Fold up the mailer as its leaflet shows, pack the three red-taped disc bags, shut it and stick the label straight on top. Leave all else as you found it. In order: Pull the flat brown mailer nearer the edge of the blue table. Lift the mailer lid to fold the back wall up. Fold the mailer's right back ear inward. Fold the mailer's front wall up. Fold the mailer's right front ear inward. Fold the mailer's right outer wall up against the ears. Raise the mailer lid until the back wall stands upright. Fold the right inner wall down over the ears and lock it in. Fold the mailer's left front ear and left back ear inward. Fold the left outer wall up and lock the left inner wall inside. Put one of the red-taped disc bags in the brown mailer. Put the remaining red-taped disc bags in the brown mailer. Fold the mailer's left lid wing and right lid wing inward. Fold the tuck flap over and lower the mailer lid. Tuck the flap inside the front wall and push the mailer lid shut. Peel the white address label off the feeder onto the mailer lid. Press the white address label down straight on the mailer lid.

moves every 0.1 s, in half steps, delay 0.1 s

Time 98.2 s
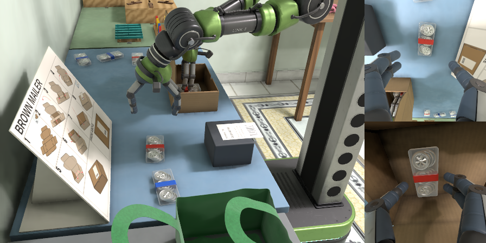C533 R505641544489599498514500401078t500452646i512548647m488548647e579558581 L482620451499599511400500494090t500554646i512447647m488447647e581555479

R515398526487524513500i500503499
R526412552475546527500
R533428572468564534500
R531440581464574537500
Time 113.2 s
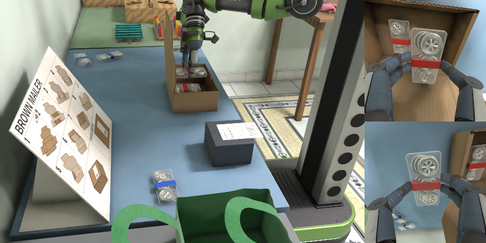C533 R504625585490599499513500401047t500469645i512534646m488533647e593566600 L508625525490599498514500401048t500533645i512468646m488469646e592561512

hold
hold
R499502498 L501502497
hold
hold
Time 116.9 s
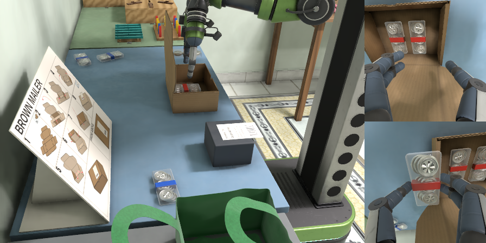C533 R508625565490599498514499401047t500469645i512534646m488533647e590565593 L508614511490599509496509400077t500548645i512453647m488453647e600564504

R506490367500500500500 L488424387509540513500
R498494377501502502500 L479422388510546518500
R494504395 L468420393511554516500
R488512416 L462424402512558514500
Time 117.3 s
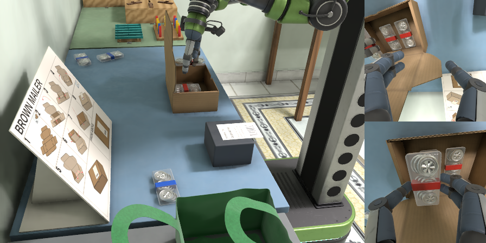C533 R509624546490599498514500401047t500469645i512534646m488533647e584561585 L505603495487598517475513404077t500548645i512453647m488453647e603565499

R490514446500500500500 L468444432507544510500
R495508475 L482470464
hold
hold
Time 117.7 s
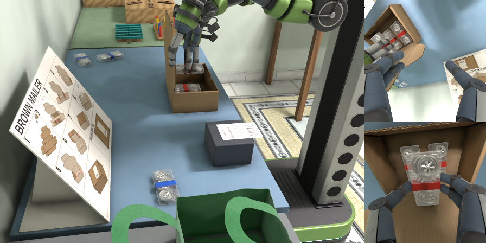C533 R507626534490599499514501401047t500469645i512534646m488533647e578556576 L499593482486596526450516415077t500548645i512453647m488453647e599564494

L505500504500500500500
hold
hold
R499536503
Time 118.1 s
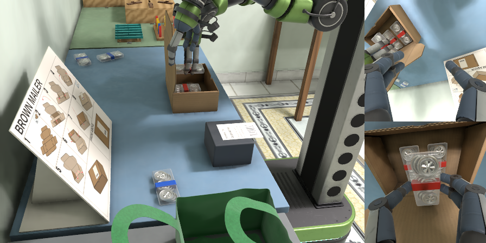C533 R507626534489599499514500401047t500469645i512534646m488533647e579556576 L500593482486596526449516415077t500548645i512453647m488453647e599564494

R499572503 L501500502
R501598504
R501598502
R501578502
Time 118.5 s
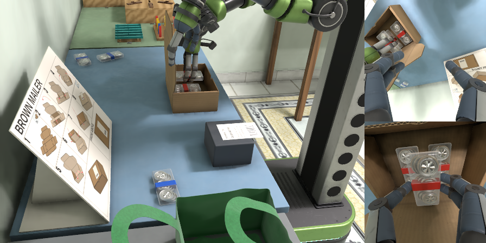C533 R506637535490599499514501401047t500469645i512534646m488533647e575554573 L500593482486596526449516415077t500548645i512453647m488453647e599564494

R501554502
R504530502
hold
hold
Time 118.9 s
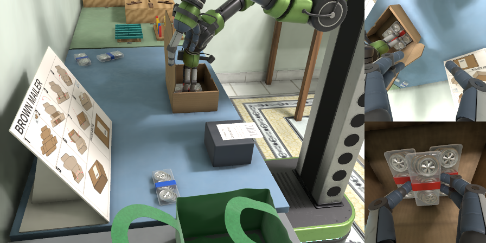C533 R506646535490599499514500401047t500469645i512534646m488533647e572551570 L499593482486596526449516415077t500548645i512453647m488453647e599564494

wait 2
R501500502
Rt500506499i500494499m500495499
Rt500502500i500498500m500498500
R502498503t500499500i500501500m500501500
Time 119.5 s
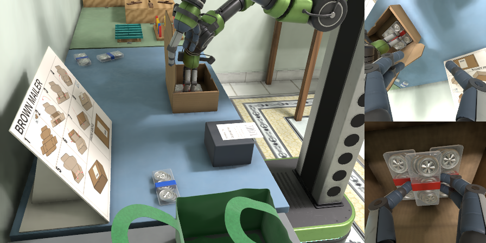C533 R506646535490599499514500401048t500468645i512533646m488533647e572551570 L500593482486596526449516415077t500548645i512453647m488453647e599564494

R502496503t500498500i500502500m500502500
R504494502t500497500i500504500m500504500
R503488501t500496500i500505500m500505500
R503480501t500487500i500512500m500511500
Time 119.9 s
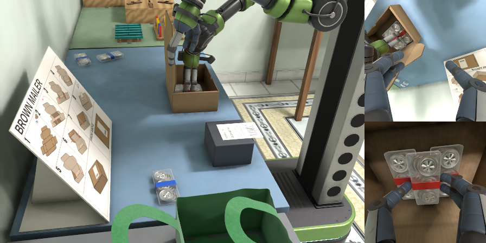C533 R506646535490599499514500401053t500466645i512536646m488536647e572551570 L499593482486596526449516415077t500548645i512453647m488453647e599564494

R501462502t500487500i500510500m500510500
R502444503
R504422502
R503408505500498500500 L502500506
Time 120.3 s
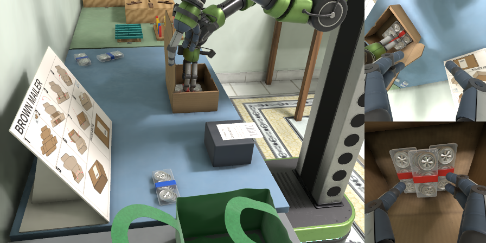C533 R506637535489599499514500401076t500453645i512546646m488546647e576554574 L499593482486596526449516415077t500548645i512453647m488453647e599564494

R499396520499486503500 L498498533498500501500
R495390542500474507500 L496494561
R488388564500464510500 L493498582
R482392580500462510500 L493504585501500502500
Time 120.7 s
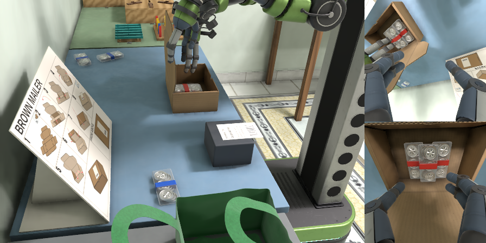C533 R505619539487599497525500403077t500452645i512547646m488546647e583560582 L499592489486596525449515415077t500548645i512453647m488453647e598564496

R477398591501462509500 L496506561
R474406596500464507500 L499506534
R466412599493460505500
R455418597484454499500
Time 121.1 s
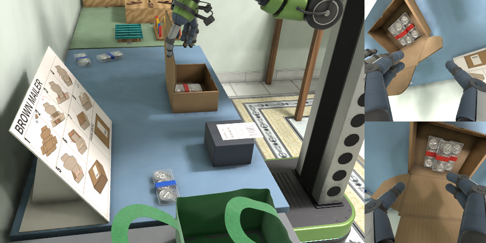C533 R501603555484598492546500411077t500452645i512547646m488546647e589564592 L498593497486596526449515415077t500548645i512453647m488453647e598564498

R436434590475448495500
R422452580469444494500
R438472557476458497500
R464486532
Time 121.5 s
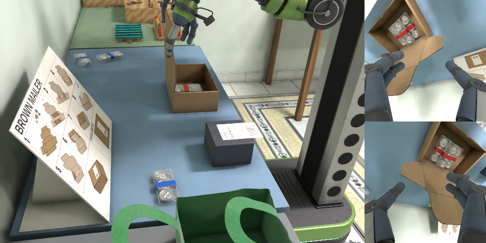C533 R491594567492597475567487427077t500452645i512547646m488546647e586564597 L498593497486596526449515415077t500548645i512453647m488453647e598564498

R491496511496492501500 L502500499
R501498502
hold
hold
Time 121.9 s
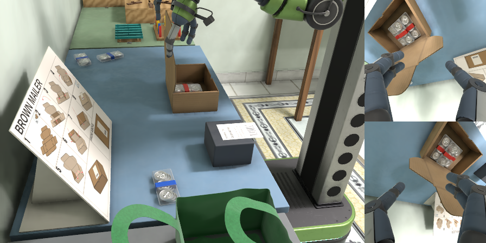C533 R488592569493596471572485432077t500452645i512547646m488546647e584564598 L498593497486596526449515415077t500548645i512453647m488453647e598564498

hold
R499532491t500504500i500495500m500496500 L496530508500502500500t500495500i500504500m500504500
R498560482t500505500 L490556514i500505500m500505500
R497578475501508497500t500505500i500495500m500496500 L489574520501494497500t500495500i500505500m500505500
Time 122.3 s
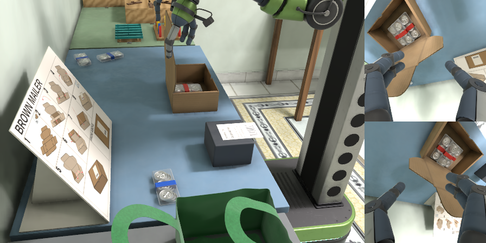C533 R488595568493596471572485432074t500454645i512545646m488545647e584564598 L497595498486596526449515415074t500546645i512455647m488455647e598564498

R499572477499516496500t500505500i500495500m500495500 L492572520502484496500t500495500i500505500m500505500
R499556481498522494500t500505500i500495500m500495500 L495556518503478493500t500495500i500505500m500505500
R501538487498524494500t500505500i500495500m500495500 L497538514503474493500t500495500i500505500m500505500
R504520492498530494500t500505500i500495500m500495500 L501520509503468493500t500495500i500505500m500505500
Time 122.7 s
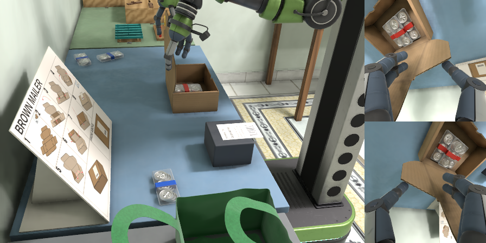C533 R487607564494596471564482425061t500461645i512538646m488539647e583563597 L496607501487596526458518411061t500539645i512461647m488461647e597564499

R509508496497538492500t500505500i500495500m500495500 L507508507504462492500t500495500i500505500m500505500
R515502497498546489500t500505500i500495500m500495500 L515502507504452492500t500495500i500505500m500505500
R520500498498554489500t500505500i500495500m500495500 L520500508506446491500t500495500i500505500m500505500
R520500498498556489500t500505500i500495500m500495500 L523500509506444491500t500495500i500505500m500505500
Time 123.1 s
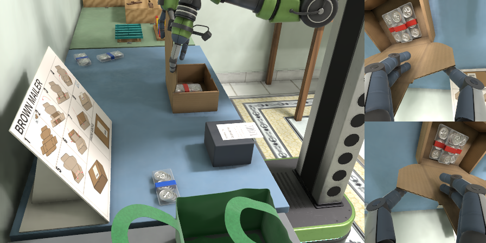C533 R489607564492596472543478412051t500465646i512533647m488535647e582563596 L497607502484596525483522404052t500535646i512467647m488466647e595563500

R522500497496556491500t500505500i500495500m500494500 L521500510506444491500t500495500i500505500m500505500
R522500497496554491500t500505500i500495500 L520500511506448491500t500495500i500505500m500505500
R521502495496550491500t500505500i500495500m500494499 L517500510504450492500t500499500i500505500m500506500
R520502494496548491500t500500499i500495500m500493499 L517502510505452494500i500505500
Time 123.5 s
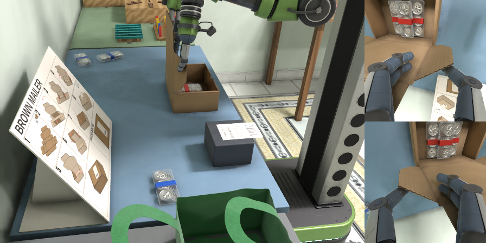C533 R492607563488596473512475404044t500468646i512527647m488532647e581562594 L500607504481596522514525404046t500532646i512472647m488468647e594563501

R520502494496546491500i500495500 L517502510505456494500t500501500i500505500m500506500
R517502493498536494500i500495500m500494500 L517502510504466495500i500505500m500506500
R517502493501522497500i500495500m500495500 L515504511502478496500i500505500m500506499
R516504491500514500500i500495500m500495500 L513504513502486499500i500505500m500507499
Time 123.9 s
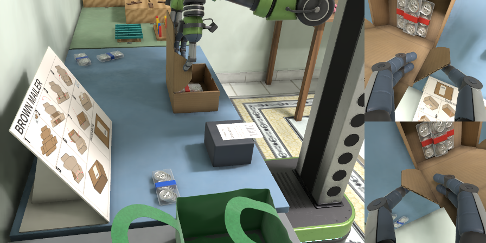C533 R494608562485596475491473404040t500467645i512522647m488527647e580562594 L502607505479596520534527410041t500534646i512478647m488473647e594563501

R516504491500510500500i500495500m500494500 L512504514502490499500i500505500m500506500
R516504491499510498500t500500501i500495500m500495500 L512504514500492500500i500505500m500505500
R515504490499508498500i500495500m500495500 L510504515500492500500i500505500m500505500
R512504489i500495500m500495500 L509504513500496500500i500505500m500505500
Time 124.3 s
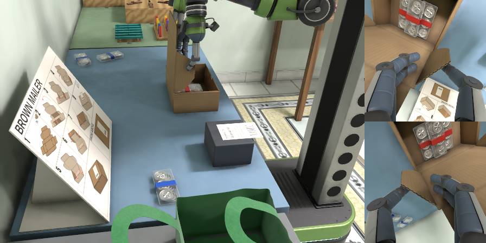C533 R496608560484596475485473405035t500466646i512516647m488520647e582562594 L504608507478596519538527412036t500534646i512483647m488479647e595563502

R509504489500500500500i500495500m500495500 L506504513500500500500i500505500m500505500
R509504489501496502500i500495500m500495500 L506504513498504501500i500505500m500505500
R509504489501494502500i500495500m500495500 L506504513498506501500i500505500m500505500
Rt500501499i500495500m500495500 L504502509t500499500i500505500m500505500
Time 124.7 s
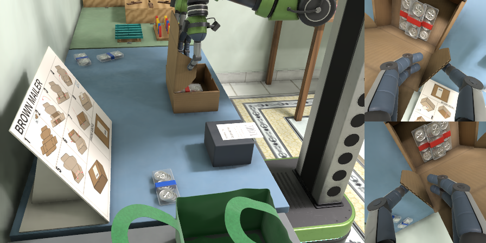C533 R498608559484596476486473405030t500465646i512511647m488515647e583562593 L505608509478596519538526411031t500535646i512489647m488485647e596563502

R505502494501496502500i500495500m500495500 L503502508i500505500m500505500
Ri500495500m500495500 Li500505500m500505500
Rt500501500i500496500m500495500 Li500504500m500505500
Rt500501500m500494500 Lt500499500m500505500
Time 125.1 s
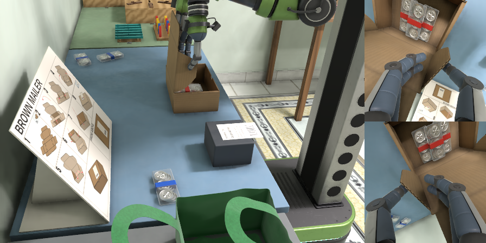C533 R498608558484596476488474404027t500464645i512506647m488510647e583563593 L505608510478596519537526411027t500536646i512494647m488490647e596563503

Rt500505499i500496498m500496498 Li500501500m500503500
Rt500519496i500488494m500488494 Lt500486497i500509496m500508496
Rt500531490i500480488m500482489 Lt500474492i500517491m500516491
Rt500532488i500480488m500481489 Lt500466487i500523486m500521487
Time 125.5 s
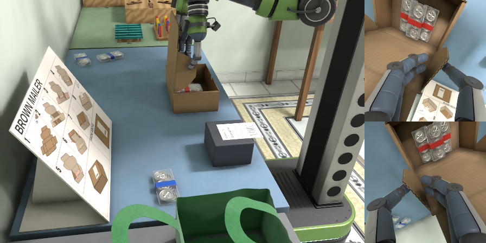C533 R498609558484596476488474404003t500476643i512495642m488499642e583563593 L505608510478596519536526411009t500527644i512502644m488499643e596563503

Rt500525489i500483491m500482491 Lt500475489i500516489m500515490
Rt500521491i500486493m500481490 Lt500478491i500514493m500519490
Ri500486493
Rt500522491i500486492m500481489
Rm500480489 Lt500477490m500520489
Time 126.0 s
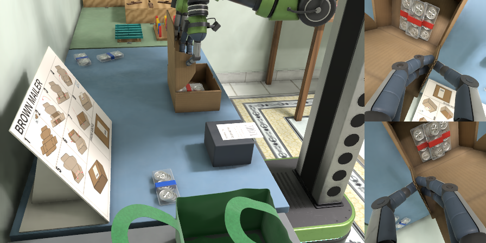C533 R498608558484596476489474404000t500479642i512491641m488497643e583563593 L505609510478596519536526411000t500520642i512508641m488502643e596563503

hold
hold
Rt500524490m500480488
L503500501500500500500
R504502502
hold
Rm500479486 Li500514491m500520487
R504500502
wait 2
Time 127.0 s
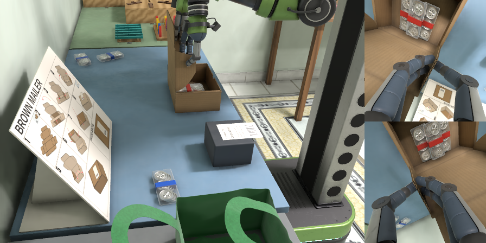C533 R498608558484596476489474404000t500479643i512491641m488497644e583563593 L505609510478596519536526410000t500521642i512509642m488502643e596563503

hold
R513506498497502509500t500519493i500490494m500483490 L513504505496496522500t500481493i500510494m500517491
R524510496496502519500t500515495i500493496m500486492 L525510512493494543500t500485496i500507496m500514493
R534514493495500528500t500513496i500495497m500488493 L536514517490490560500t500488496i500505497m500513493
R536516492494500531500t500511498i500496498 L537516518489490566500t500489497i500504498m500511494
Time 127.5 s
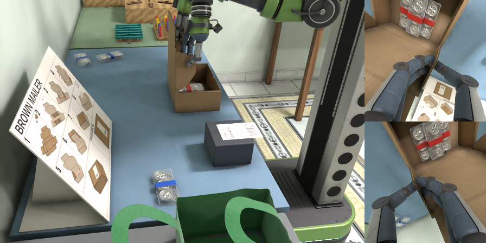C533 R500609558478594475490472404000t500478643i512491642m488496644e589565595 L506609511465592516534528410000t500521643i512509642m488503644e608566502

R532518493494500531500t500510498i500496498m500490495 L533518516490488567500t500490497i500503498m500510494
R530518494495500532500t500509498i500496498m500492496 L532520515492490569500t500491498m500509495
R529520500495500532500 L531522510493490568500t500492498i500504498m500508495
R530522501495498532500t500508498m500494497 L532524507494490569500t500493498i500504498
